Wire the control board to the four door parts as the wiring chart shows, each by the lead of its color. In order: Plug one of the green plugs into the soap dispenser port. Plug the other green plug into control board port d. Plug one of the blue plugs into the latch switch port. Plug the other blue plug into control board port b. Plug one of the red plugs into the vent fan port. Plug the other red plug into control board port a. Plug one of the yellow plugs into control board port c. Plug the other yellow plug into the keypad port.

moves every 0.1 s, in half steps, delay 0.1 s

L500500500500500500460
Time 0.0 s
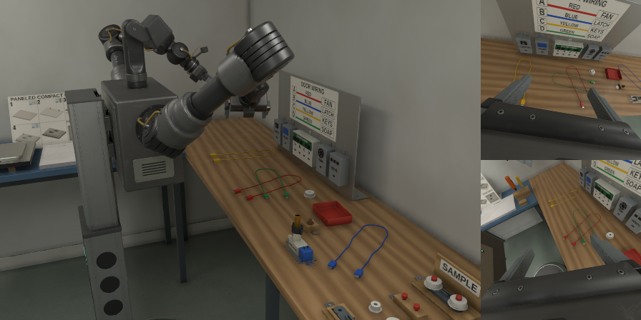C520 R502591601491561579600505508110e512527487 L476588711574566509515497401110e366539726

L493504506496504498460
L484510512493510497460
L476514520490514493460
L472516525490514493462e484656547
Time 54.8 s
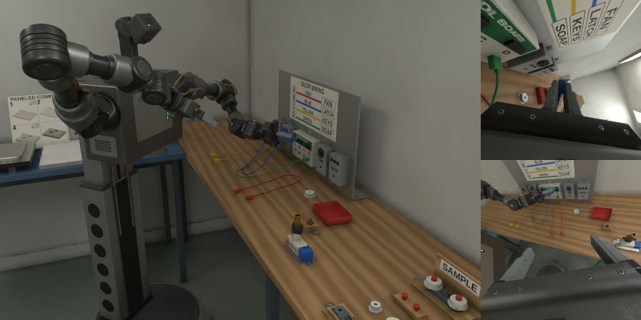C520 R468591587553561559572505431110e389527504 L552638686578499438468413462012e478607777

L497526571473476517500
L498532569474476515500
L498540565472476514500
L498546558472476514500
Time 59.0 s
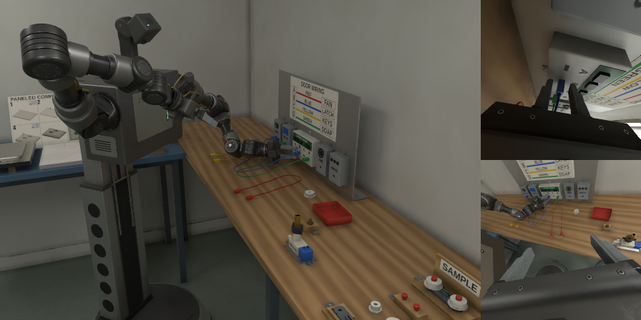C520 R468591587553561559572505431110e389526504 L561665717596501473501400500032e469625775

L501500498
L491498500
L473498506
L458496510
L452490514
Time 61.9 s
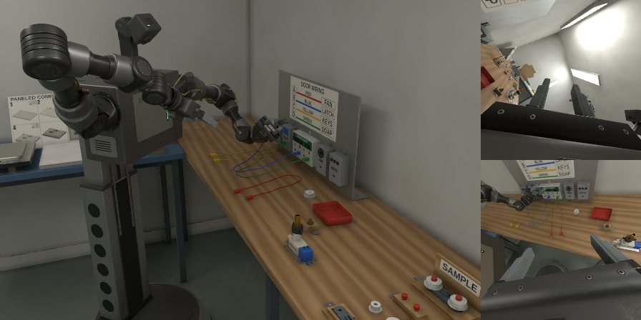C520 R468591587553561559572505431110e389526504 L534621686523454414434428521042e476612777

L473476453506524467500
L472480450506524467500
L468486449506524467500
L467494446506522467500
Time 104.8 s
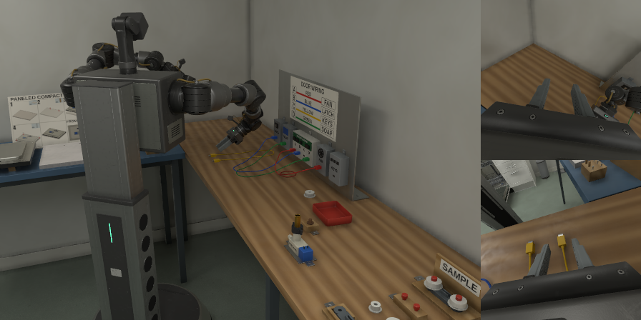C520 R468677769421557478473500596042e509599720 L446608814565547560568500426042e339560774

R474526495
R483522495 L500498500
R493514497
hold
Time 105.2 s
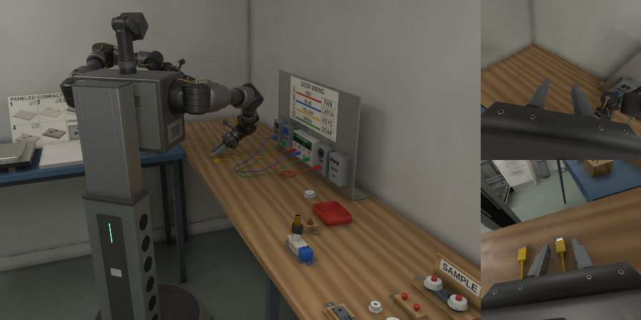C520 R462683768421557477473500596042e507602720 L446608814565547560568500426042e338560774

R500500500 L501500498
R500500500500500500460 L500500500
R500500500500500500460
R500500500500500500460
R498500499500500500463
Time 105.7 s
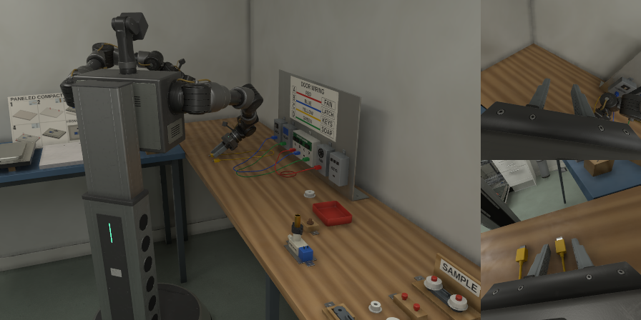C520 R462684767421557478473500596037e507602720 L446607814565547560568500426042e338560774

hold
hold
hold
hold
R503476499
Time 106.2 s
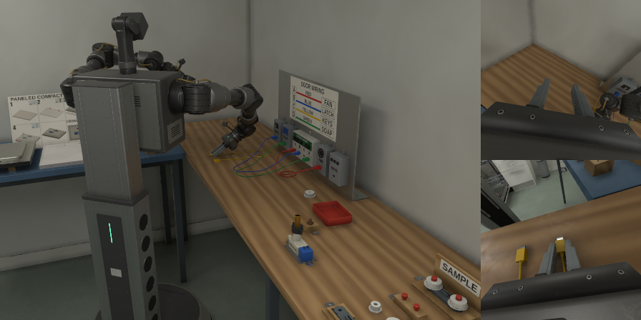C520 R462684767421557478473500596017e507602720 L446608814565547560568500426042e338560774

R504454500502502501500
R508446501509512504500 L501498498
R507456503514524508500e571476453
R511460505517532512500
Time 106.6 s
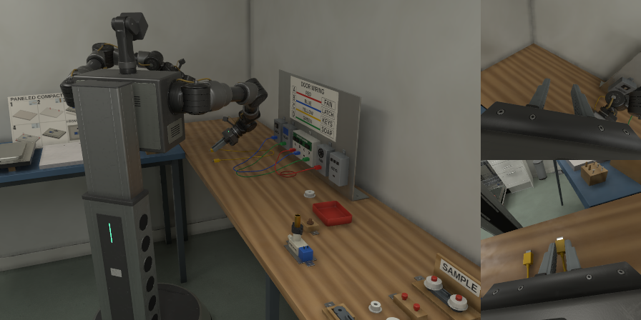C520 R462676768419557484478496598017e512596718 L445608814565547560568500426042e338560774

R514464504514534513500 L501500498
R518462504514536513500
R520462504513536515500
R523464503513536515500
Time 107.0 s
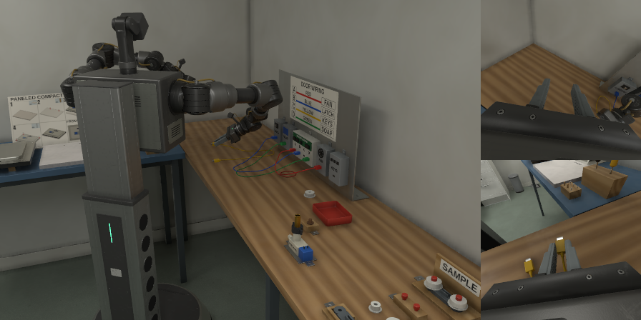C520 R466668769414550510503485599017e528595705 L446608814565547560568500426042e338560774

R526468500511536516500
R531470498511534516500
R537474495510534517500
R538476493507536518500 L500500500
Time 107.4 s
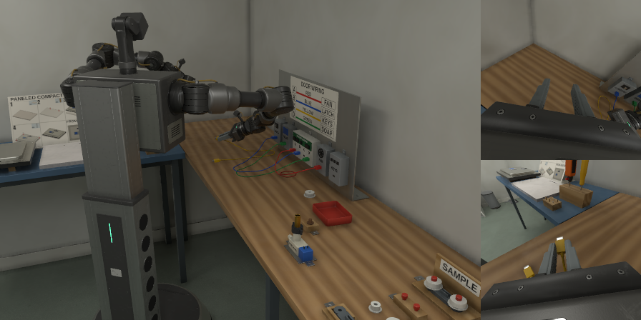C520 R471662769415539534529480594017e539598690 L446608814565547560568500426042e338560774

R540480489505536518500
R539480486505536518500
R540482485505536518500
R540484483503536519500
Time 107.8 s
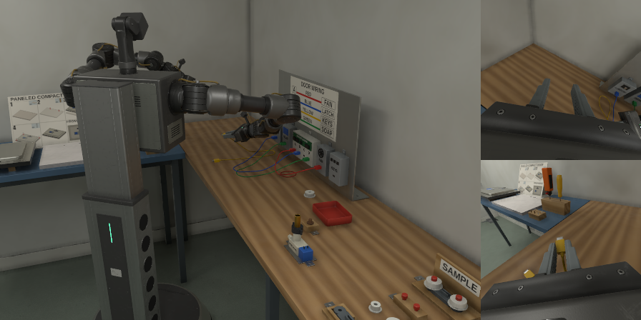C520 R479658767422527557554481582017e545603674 L446608814565547560568500426042e338560774

R541488481501534518500
R542488479501534518500
R541488476500536520500
R542490475498536519500
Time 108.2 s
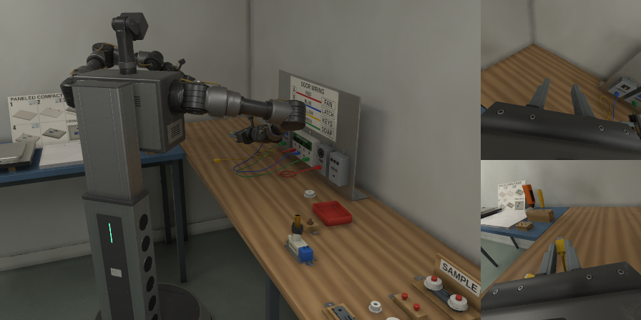C520 R488655763436518574574489566017e548607661 L446608814565547560568500426042e338560774

R544492474496536518500
R544494474495536517500
R545494472495536517500
R543494471495534517500
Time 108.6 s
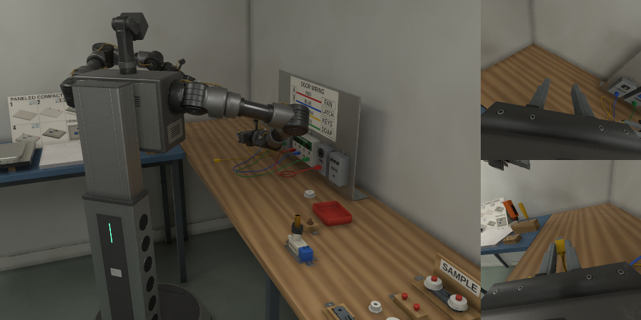C520 R497654758455514588589501546017e550608650 L446608814565547560568500426042e338560774

R546494470493534516500e503494464
R544496469491536516500e503490469
R545498467489536515500
R546500465489536515500
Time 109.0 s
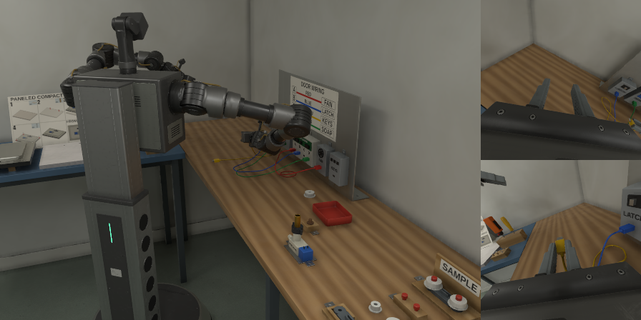C520 R506653752476515596597514522017e551607642 L446607814565547560568500426042e338560774

R548500464490536513500
R547500464488534512500
R547500464486534511500
R547502464486536511500
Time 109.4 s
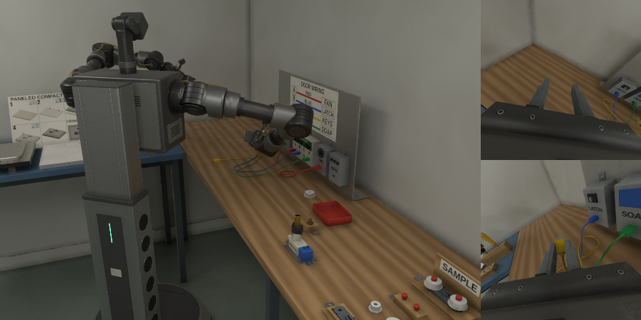C520 R516653744498522597597524497017e551605635 L446608814565547560568500426042e338560774

R546502461487536510500
R546502461485536509500
R546502459483536508500
R547504457484536506500
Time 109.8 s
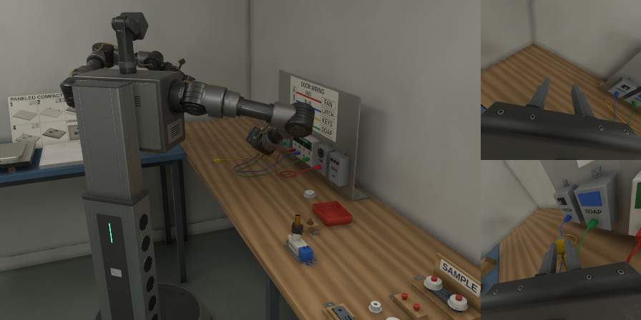C520 R525653736520533592591529470017e551603631 L446608814565547560568500426042e338560774

R546504455482536505500
R546504455482536505500
R544504454483536504500
R543506451482536501500
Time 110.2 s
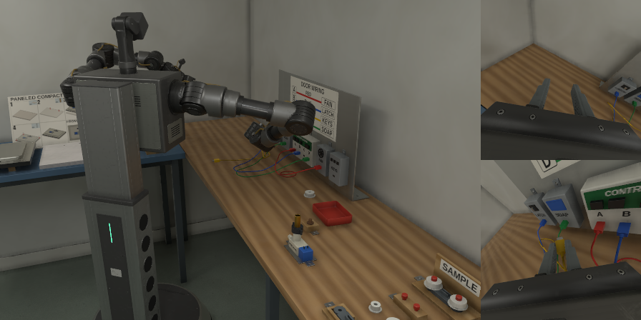C520 R535654727540544580579527445017e551601628 L446608814565547560568500426042e338560774

R543506451482536501500
R539506456483532499500e503506508
R529508463485528500500e503506499
R525510463486526498500e496498485
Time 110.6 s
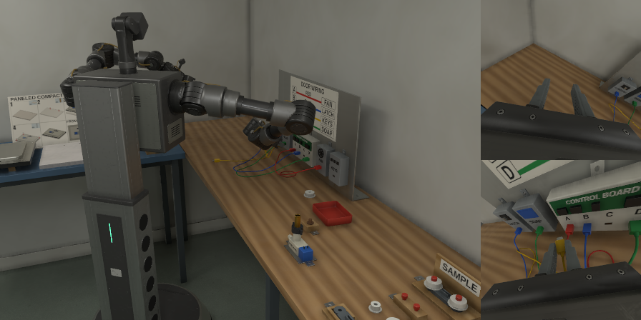C520 R543656718557553563564519426017e551600627 L446608814565547560568500426042e338560774

R527508457486526496500
R524512451485528495500
R522520451485530495500
R529526454483532495500
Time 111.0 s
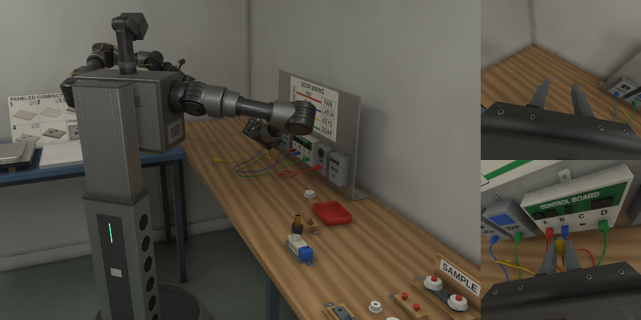C520 R548658709569557546549510413017e551600626 L446607814565547560568500426042e338560774

R542530464485528495500
R547530477488520497500
R541520492
R528510501499504497500
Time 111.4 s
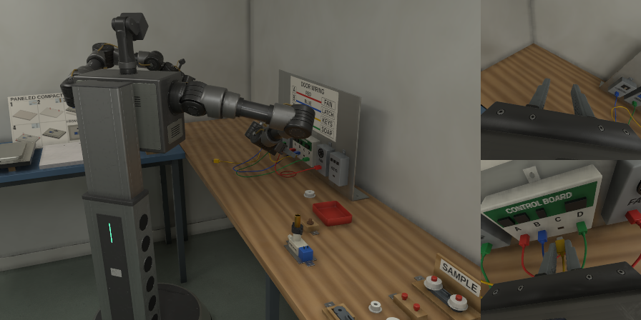C520 R557664703577558528534501406017e551604628 L446608814565547560568500426042e338560774

hold
R504500502
R499500502
hold
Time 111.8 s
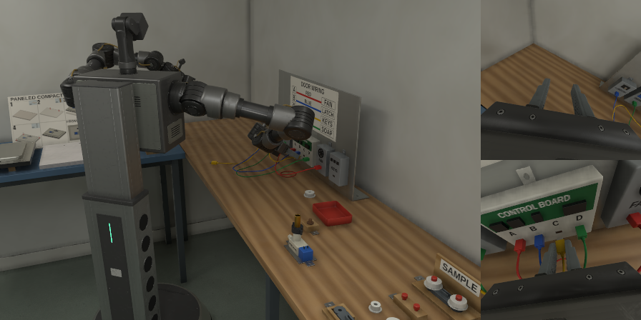C520 R559664704577557527533500406017e551605629 L446608814565547560568500426042e338560774

hold
hold
hold
hold
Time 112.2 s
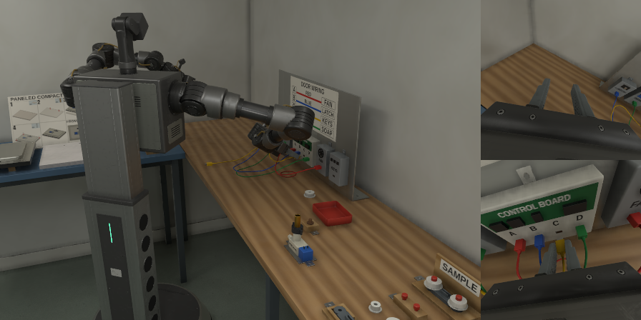C520 R559664704577557527533500406017e550605629 L446608814565547560568500426042e338560774

R507500503
R516498507
R520500509
R520500509
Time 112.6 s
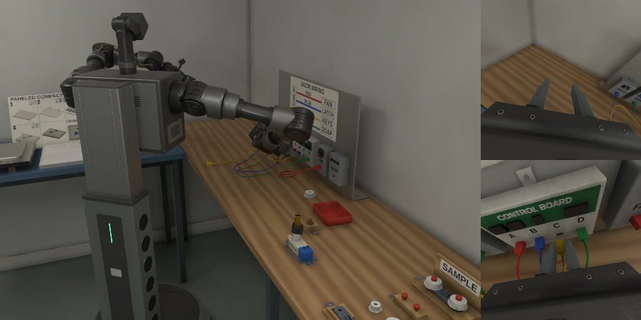C520 R561664705577557528533501406017e550607629 L446608814565547560568500426042e338560774

R521500507498500499500
R522500505
R528502510501500498500
R535504511
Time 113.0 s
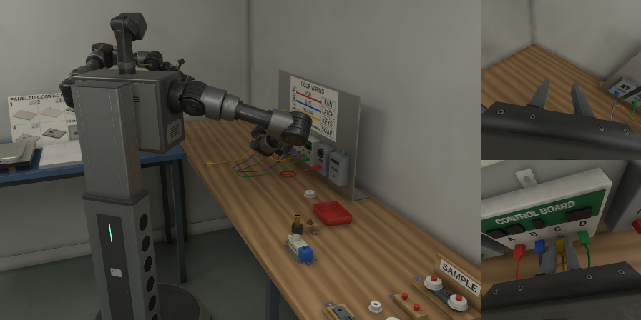C520 R562664705576559527534499406017e549612631 L445607813565547560568500426042e338560774

R533504510
R526504509e498506495 L509504504
R504502506
R489500500
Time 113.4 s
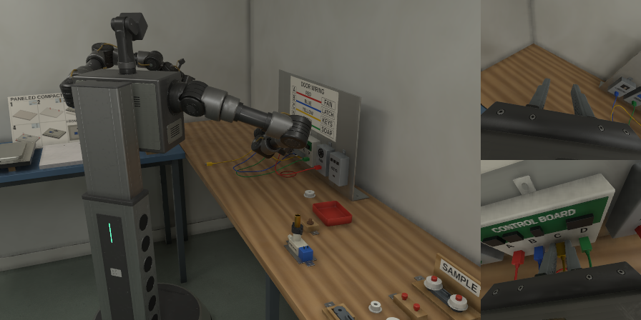C520 R566664706577557527533500406017e548614631 L446607813565547560568500426042e338560774

R486500498
hold
hold
hold
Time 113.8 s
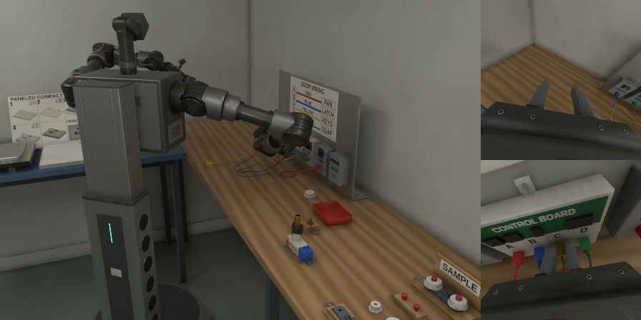C520 R566664706578557527533500406017e549611630 L446608814565547560568500426042e338560774

hold
R493500501
R497500503499498502510
R499500502499498502509
L500500500
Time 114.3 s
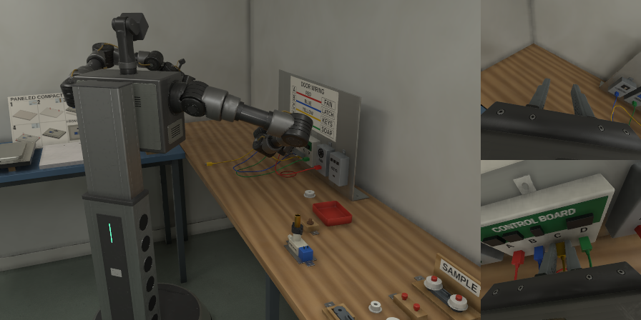C520 R566664706578557527533500406017e549613630 L446607814565547560568500426042e338560774

hold
hold
R493498497
R489498495 L500500500
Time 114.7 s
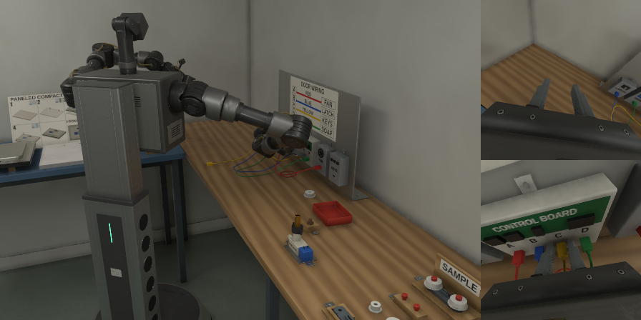C520 R566664706577557527534500406026e548614630 L446607814565547560568500426042e338560774

hold
hold
hold
R498500499500500500474
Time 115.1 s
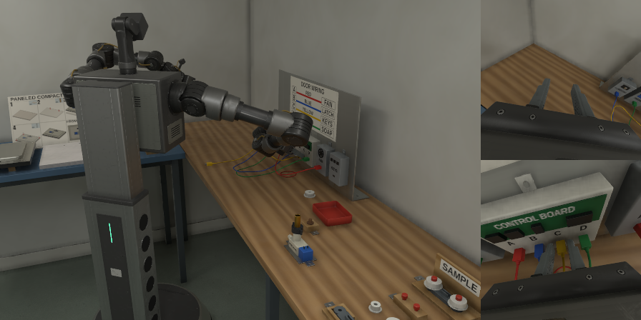C520 R564664706577557527534500406026e549612630 L446608814565547560568500426042e339560774

R498500499
hold
hold
R499500502 L497500501
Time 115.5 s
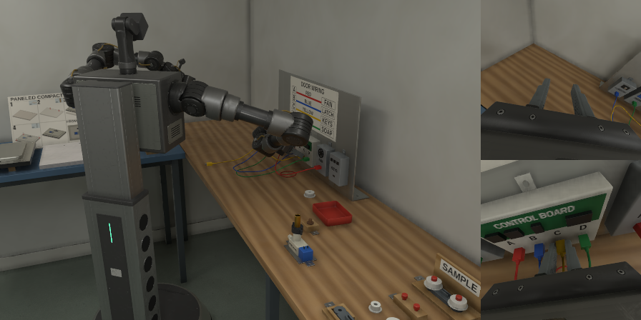C520 R564664706577557527534500406017e549611630 L446607814565547560568500426042e339560774

hold
hold
L500500500
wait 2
R505502504
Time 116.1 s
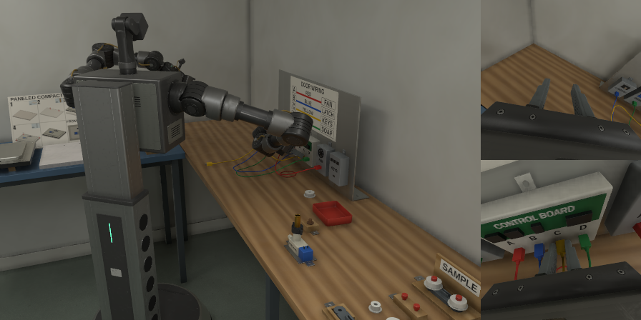C520 R564664706577557527533500406017e549612630 L446607814565547560568500426042e338560774

R510504507
R516504509
R520506509
R518506508
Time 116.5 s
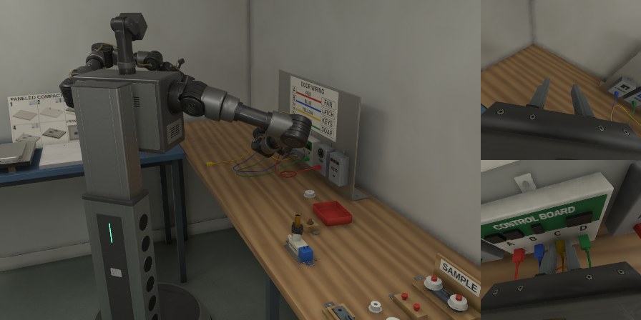C520 R565664706577558527533499406017e548614630 L445607813565547560568500426042e338560774

hold
hold
R512504507
R507504505
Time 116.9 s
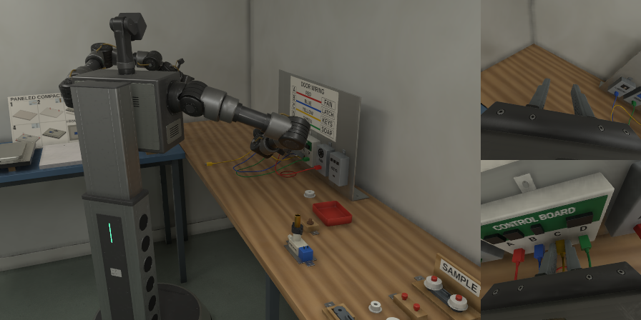C520 R565664706577558527534499406017e548616631 L444607813565547560568500426042e338560774

R501502503
R497500501
R496500500
hold
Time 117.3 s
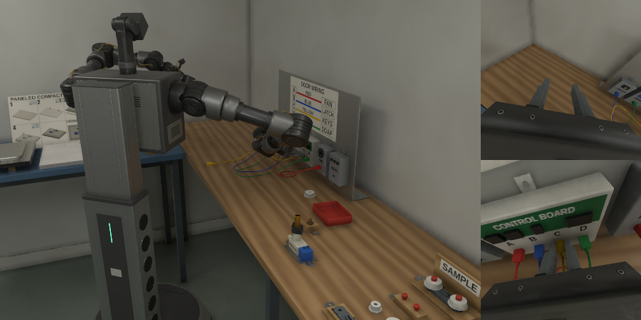C520 R565664706577557527533500406017e549612630 L446607814565547560568500426042e338560774

hold
hold
R495500502500500500517
R496500500 L500500500
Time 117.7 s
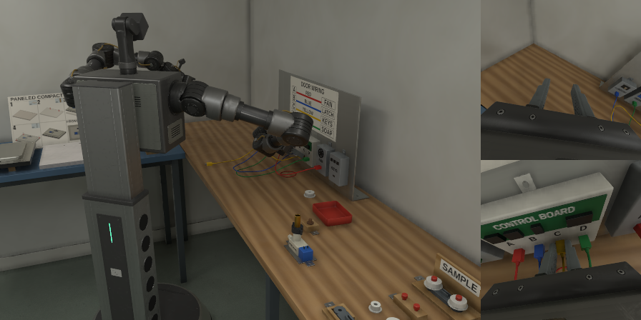C520 R565664706577557527533500406017e549612630 L446607814565547560568500426042e338560774

hold
hold
hold
hold
R494490499
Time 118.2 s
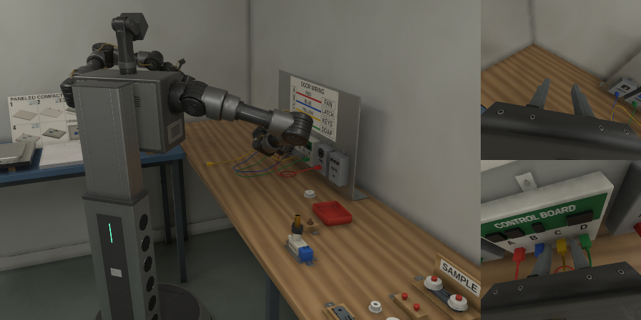C520 R564664706577557527533500406034e549611630 L446607814565547560568500426042e338560774

R480474500
R472464505506494501508
R463464514512482503500
R464470523516474503500
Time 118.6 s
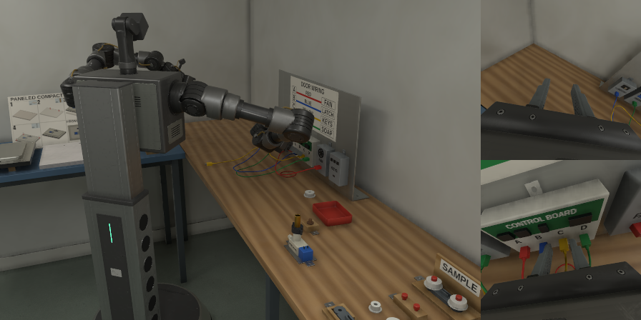C520 R561660706577557529535501406034e550607629 L446608814565547560568500426042e338560774

R466476529519470502500
R469478530520472500500e496502498
R475480533516476498500e504478495
R480490526512480499500e507450484
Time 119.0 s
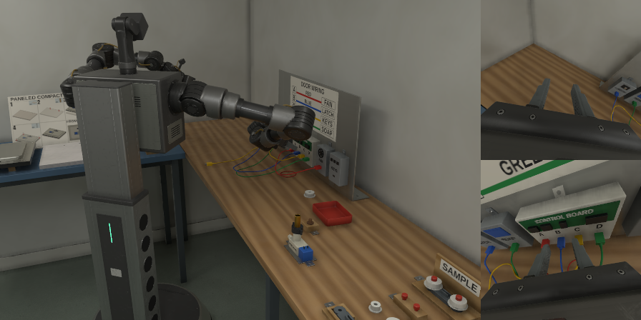C520 R554655711569553550552513415042e550605626 L446607814565547560568500426042e338560774

R484496517509484500500e501456483
R478496515511482500500
R470490528514474497500
R467488540518468495500
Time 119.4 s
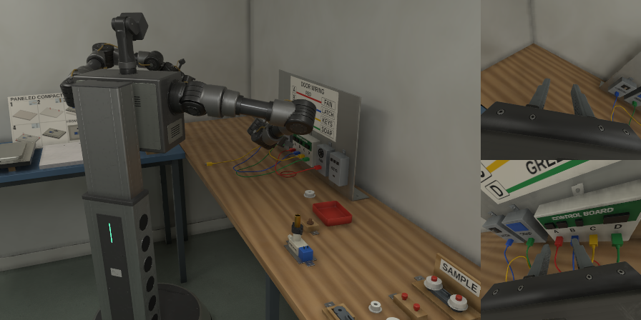C520 R550653716562548562562518424042e551599624 L446608814565547560568500426042e338560774

R467488546518464493500
R464490547518464493500
R463490549517464492500
R463492549516464489500
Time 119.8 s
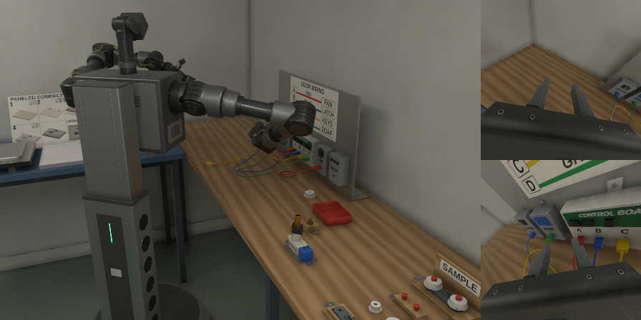C520 R543651725547537580579524443042e551600623 L446608814565547560568500426042e338560774

R463492549516464488500
R461494549515464487500
R459494548514464489500
R459494550513464486500
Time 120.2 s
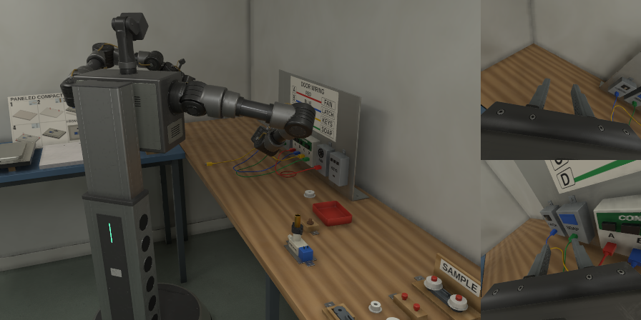C520 R536649734528525593592522467042e551602626 L446608814565547560568500426042e338560774

R458496547511464485500 L498500499
R456496546509464484500
R455496543509464484500
R453496543510466482500
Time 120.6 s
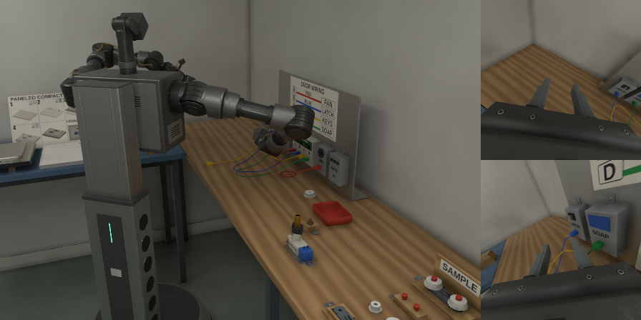C520 R527648744505516599599514492042e551605630 L446608814565547560568500426042e338560774

R451496542508466482500
R449498541505464483500
R450498539504464482500
R447500536502464481500e502498540
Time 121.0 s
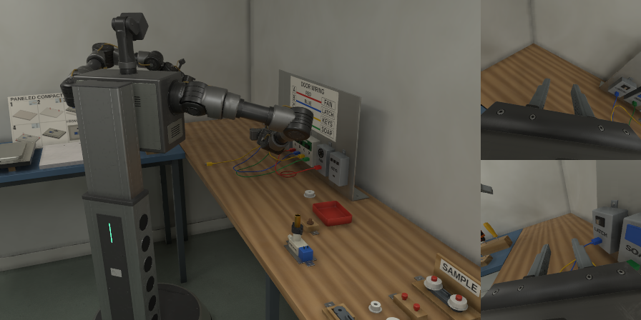C520 R517648753483511598599501517042e550608636 L446608814565547560568500426042e338560774

R447500536502466481500
R446500533500466480500
R442502533500464480500
R443502530497464481500
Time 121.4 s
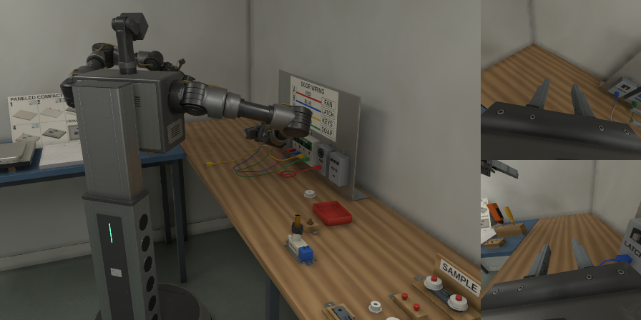C520 R506648760461513591591488541042e550608644 L446608814565547560568500426042e338560774

R441502529497464481500
R443502525495466481500 L500500500
R439504524495466482500
R438506521492464483500
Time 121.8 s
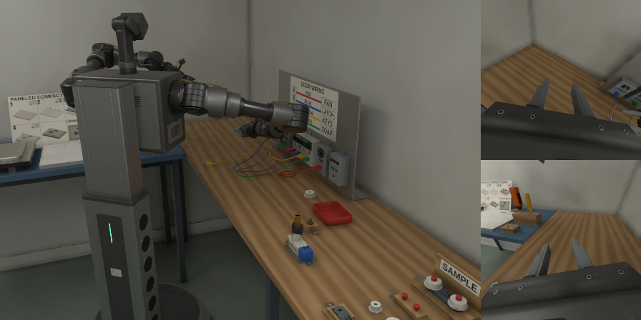C520 R494648766442521579575478562042e550607655 L446608814565547560568500426042e338560774

R435510519492464483500
R438514512492464483500 L500500500
R439520499490466483500e484478565
R445526487489464484500e484474561
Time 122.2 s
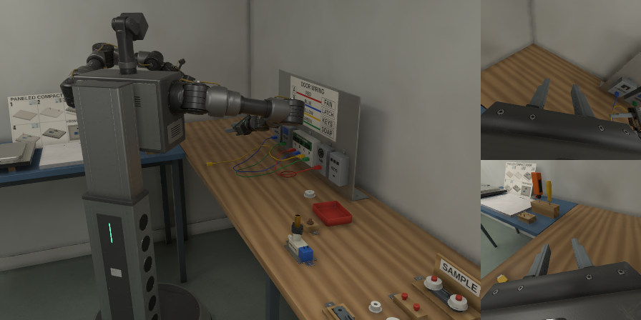C520 R481651769427532561555473579042e547605668 L446608814565547560568500426042e338560774

R456534470489464486500
R469540456487464485500
R485540445486466487500
R493540440486464487500e490472533
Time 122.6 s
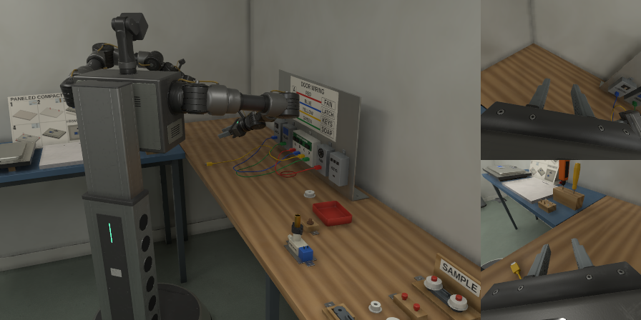C520 R472657764419543539531475592042e544601678 L446608814565547560568500426042e339560774

R498538440485464489500e487470534
R496536439483464488500
R496540439482464490500 L497500501
R494540443482464492500
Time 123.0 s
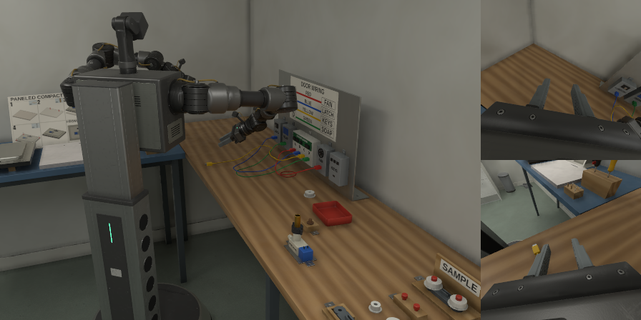C520 R472665752416553513505484599042e542596685 L446608814565547560568500426042e339560774

R490540448482466492500
R487536455484470493500 L503500499
R484530467486478496500
R488518484492486499500 L500500500
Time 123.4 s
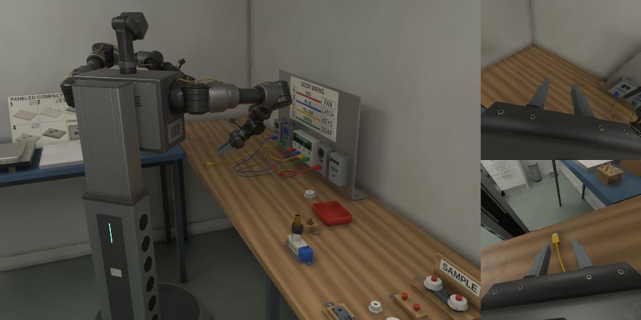C520 R470673741419557487482496598042e536593694 L446608814565547560568500426042e338560774

R492508492496492498500
hold
hold
L498500499
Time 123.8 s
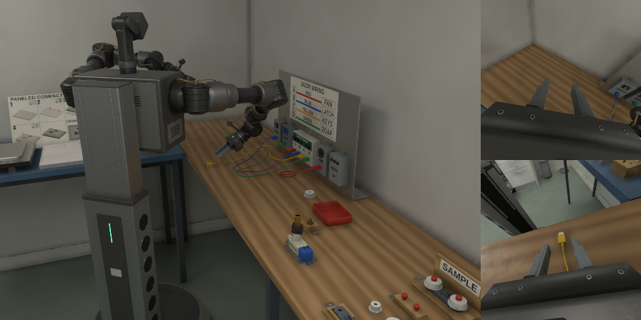C520 R468675739421557480475500597042e533594698 L446608814565547560568500426042e339560774

hold
hold
R482512496
R464524493500502500500
R458530490
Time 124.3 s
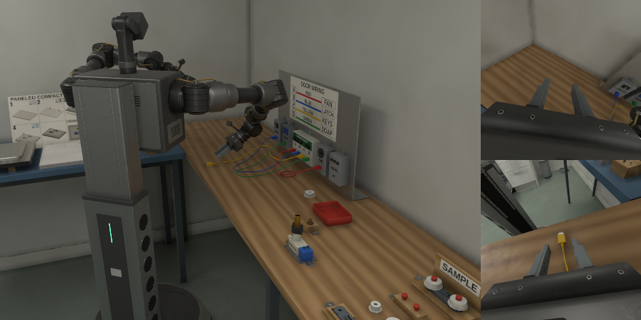C520 R467676739421558480475500597042e533594699 L446608814565547560568500426042e338560774

R466528494
R476526494500502500500 L501498498
R485524495
R491516496
